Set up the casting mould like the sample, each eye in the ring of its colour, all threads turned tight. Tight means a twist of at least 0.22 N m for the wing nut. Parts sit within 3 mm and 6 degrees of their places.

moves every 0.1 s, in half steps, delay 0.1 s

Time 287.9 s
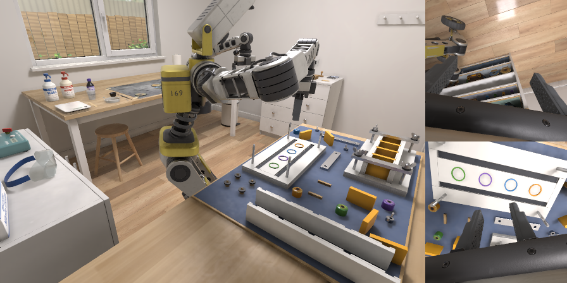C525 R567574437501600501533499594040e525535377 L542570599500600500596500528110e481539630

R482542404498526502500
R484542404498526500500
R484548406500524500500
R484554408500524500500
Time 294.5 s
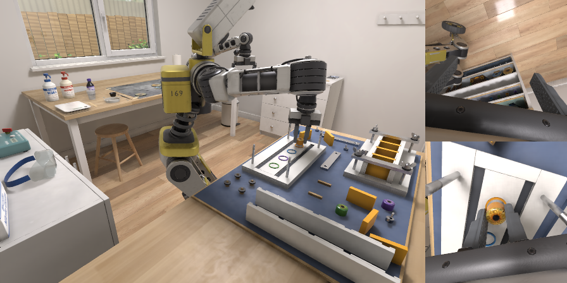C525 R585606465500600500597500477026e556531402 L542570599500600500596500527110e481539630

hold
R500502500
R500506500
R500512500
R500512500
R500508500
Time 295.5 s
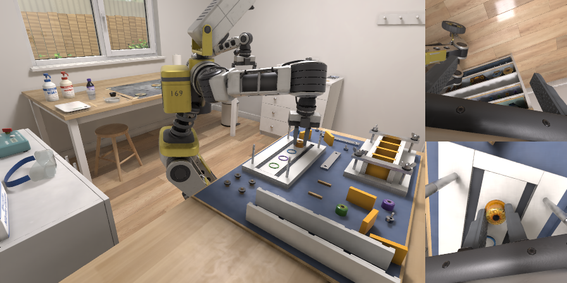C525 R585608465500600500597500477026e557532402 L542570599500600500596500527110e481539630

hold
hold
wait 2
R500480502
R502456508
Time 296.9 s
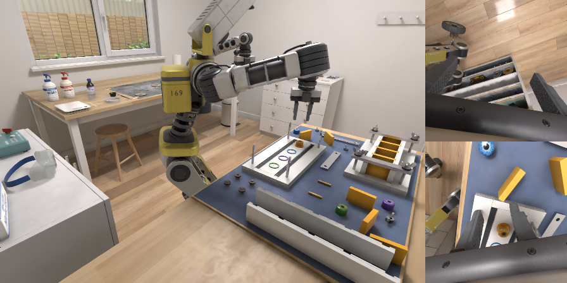C525 R591591490499600499597500477040e565523422 L542570599500600500596500527110e481539630

R524566582
R521562572
R515552548
R508542524
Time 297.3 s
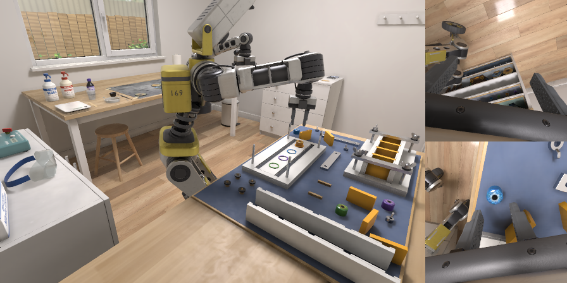C525 R596604507499600499597501477040e571531440 L542570599500600500596500527110e481539630

R504524506
R502510502
hold
hold
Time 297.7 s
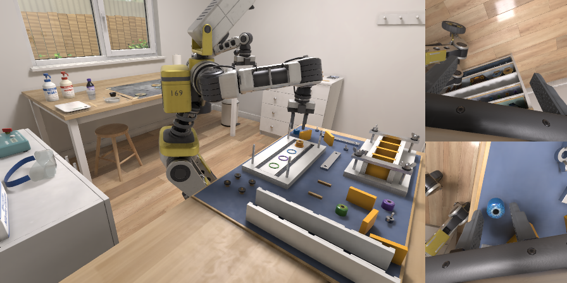C525 R596609509500600500597500477040e572535444 L542570599500600500596500527110e481539630

R500508498
R498516500e500502502
R498522500e500504502
R500520500
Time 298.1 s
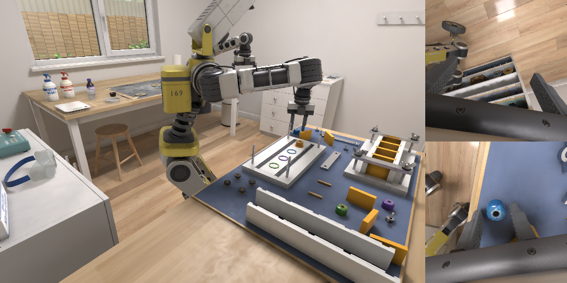C525 R596611508500600500597500477040e572535444 L542570599500600500596500527110e481539630

hold
R500504500
hold
R500500500500500500460
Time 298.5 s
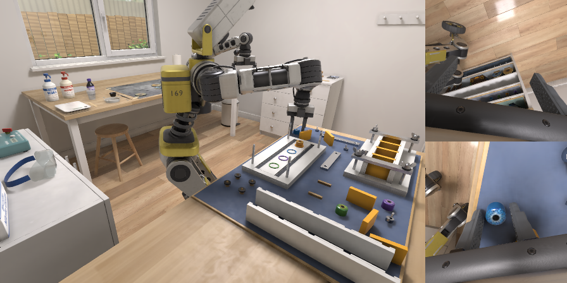C525 R596613508500600500597500477040e572536444 L542570599500600500596500527110e481539630

R500500500
hold
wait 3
R498482496
R494462490
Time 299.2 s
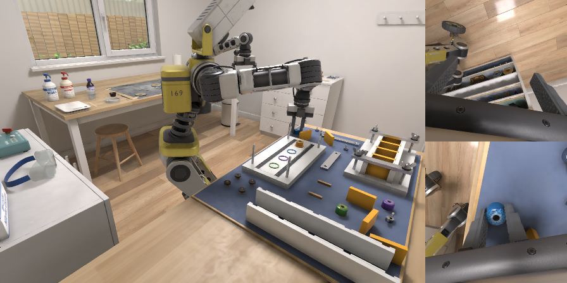C525 R596613508500600500597500477027e572536444 L542570599500600500596500527110e481539630

R487442468
R477434446
R471428429
R467428427
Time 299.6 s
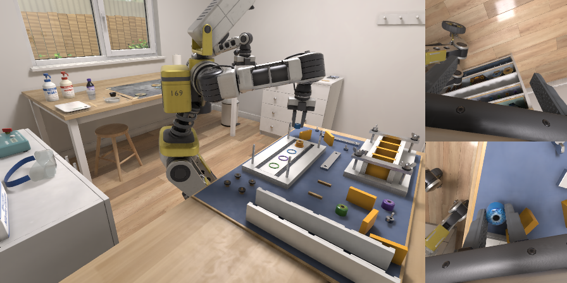C525 R594603502500600500597500477027e570530436 L542570599500600500596500527110e481539630

R469432429
R471440431
R471458433e463478433
R471480433e463490433
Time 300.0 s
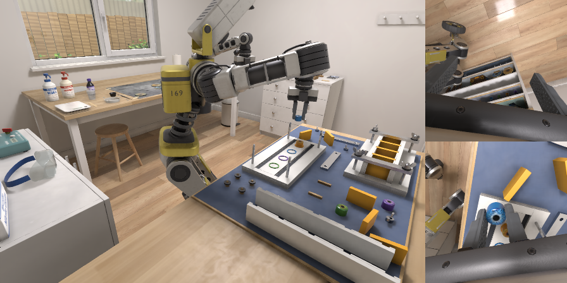C525 R587588487500600500597500477027e564523419 L542570599500600500596500527110e481539630

R467510425e461508427
R466534415e458524421
R464550413e454532423
R464558417
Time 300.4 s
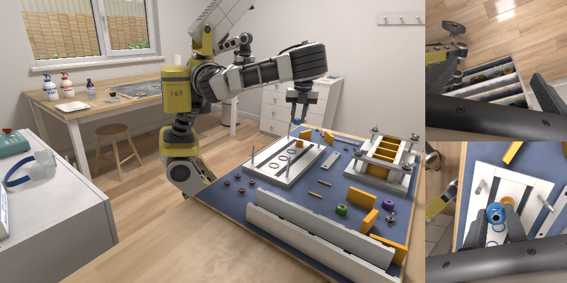C525 R580590468500600500597500477027e553525400 L542570599500600500596500527110e481539630

R467556425
R473552433
R481546456
R490538478
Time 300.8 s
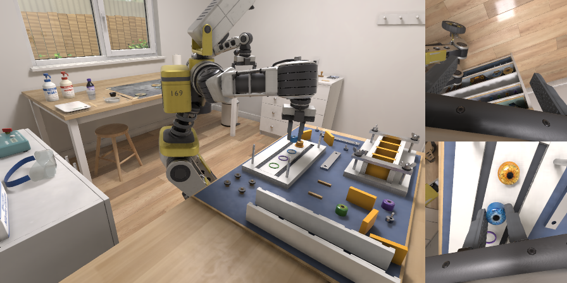C525 R574602453500600500597500477027e544533388 L542570599500600500596500527110e481539630

R498522494
hold
hold
R500498500
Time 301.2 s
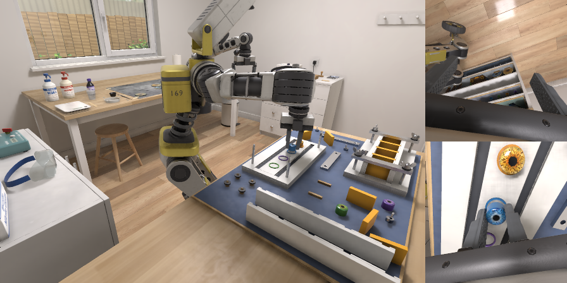C525 R573606452500600500597500477027e544534388 L542570599500600500596500527110e481539630

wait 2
R500504500
R500508500
R500510500
R500512500
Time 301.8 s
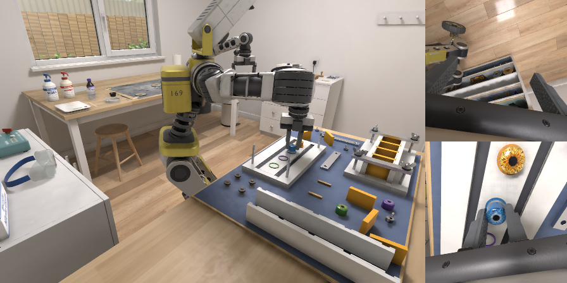C525 R573607452500600500597500477027e544535388 L542570599500600500596500527110e481539630

hold
hold
hold
R500500500500500500511
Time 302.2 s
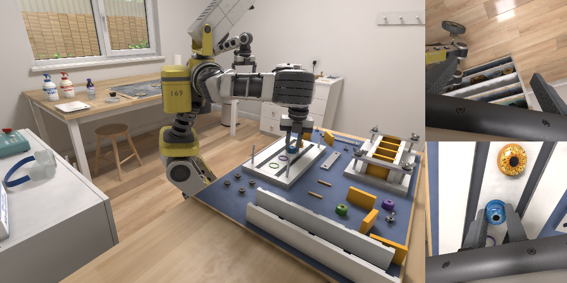C525 R573608452500600500597500477027e544535388 L542570599500600500596500527110e481539630

hold
hold
hold
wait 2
R500480498
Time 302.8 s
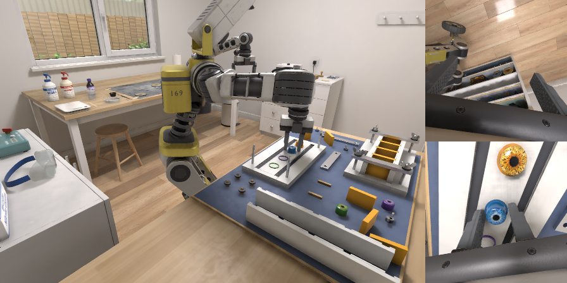C525 R573608452500600500597500477038e544535388 L542570599500600500596500527110e481539630

R504464494
R514462476
R527472455500500500503
R541486429e463508473
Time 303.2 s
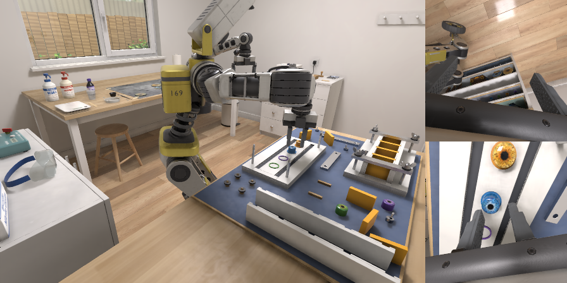C525 R576601447500600500597500477041e540535385 L542570599500600500596500527110e481539630

R550498413e462510475
R554506407
R556508407
R556508405
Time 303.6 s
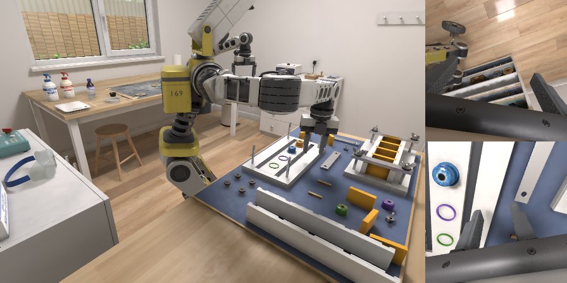C525 R586601430500600500597500477041e535537382 L542570599500600500596500527110e481539630

R556506405
R554506405
R554508407
R556508407e518492510
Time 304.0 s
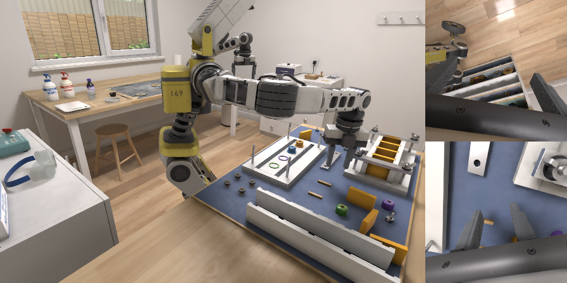C525 R598603410499600500597501477041e533539380 L542570599500600500596500527110e481539630

R556508407
R558506407
R556508409
R550506419
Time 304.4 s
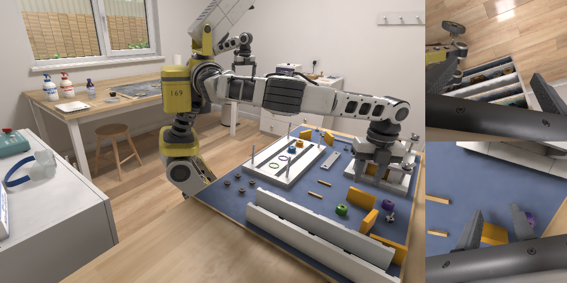C525 R610604390499600500597501477041e538538383 L542570599500600500596500527110e481539630

R541508433
R527516459
R514524480
R504518494
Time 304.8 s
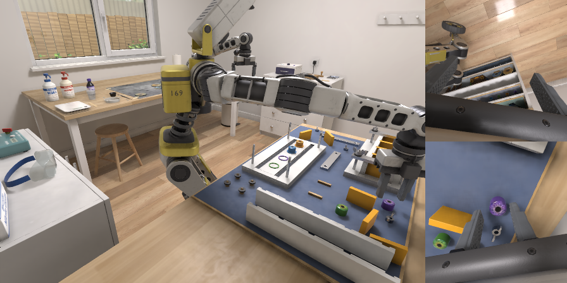C525 R617607379499600500597501477041e547540390 L542570599500600500596500527110e481539630

hold
R500500500
hold
R500502500
R500510502
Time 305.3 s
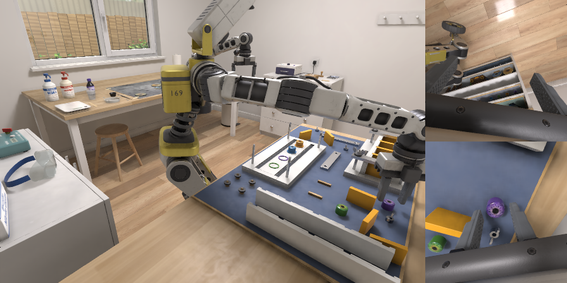C525 R618609378500600500597500477041e548541390 L542570599500600500596500527110e481539630

R498518502
R500520500
R500520500
hold
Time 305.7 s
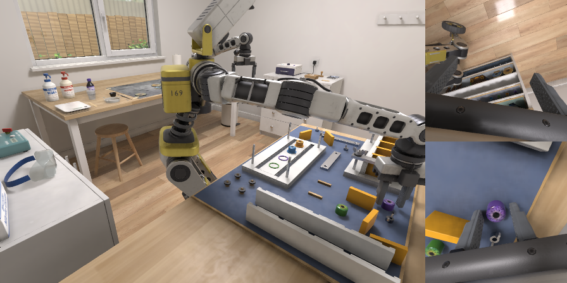C525 R617613378500600500597500477041e548543391 L542570599500600500596500527110e481539630

R500504500
hold
R500500500500500500460
hold
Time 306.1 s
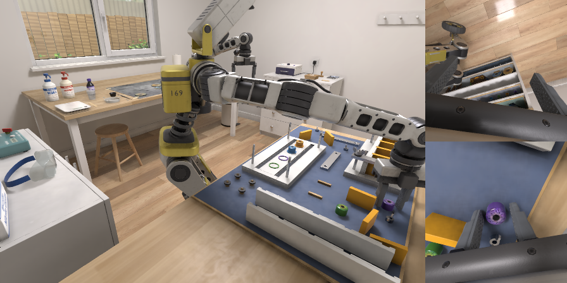C525 R617613378500600500597500477038e548543391 L542570599500600500596500527110e481539630

hold
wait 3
R496484506
R488468514
R467470535
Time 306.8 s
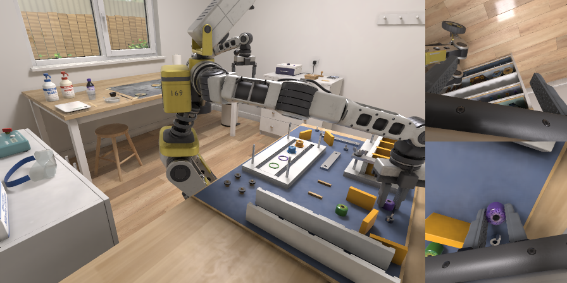C525 R617612379500600500597500477027e547542390 L542570599500600500596500527110e481539630

R447482557
R433488575
R424488583
R422488584
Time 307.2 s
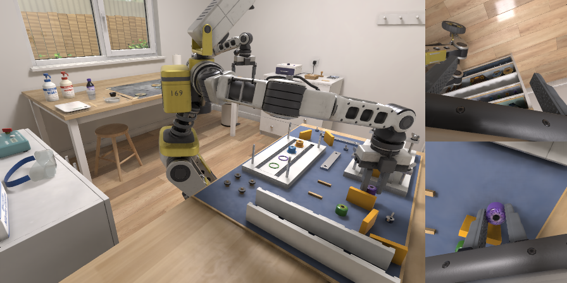C525 R605607392500600499597500477027e533540380 L542570599500600500596500527110e481539630

R422490584
R424490585
R424490585
R422492584
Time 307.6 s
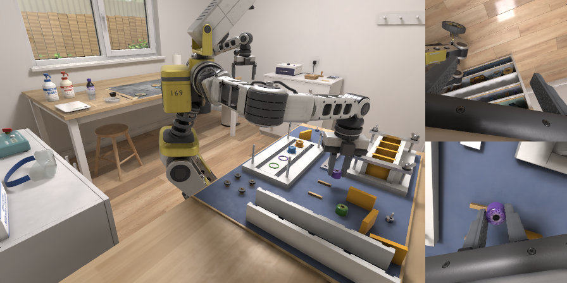C525 R591605407501600499597499477027e525543377 L542570599500600500596500527110e481539630

R422494586
R422494586
R424496585
R431498575e510490504
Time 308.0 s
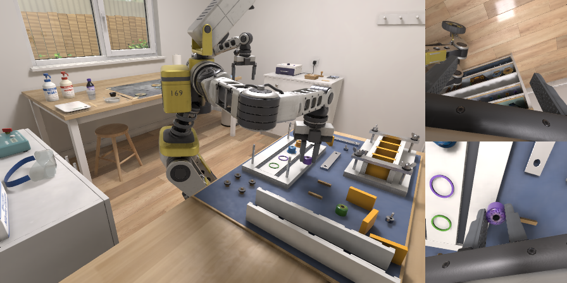C525 R574603425501600499597499477027e522544375 L542570599500600500596500527110e481539630

R443500563e514486506
R463510541e516490506
R482520522
R494516508
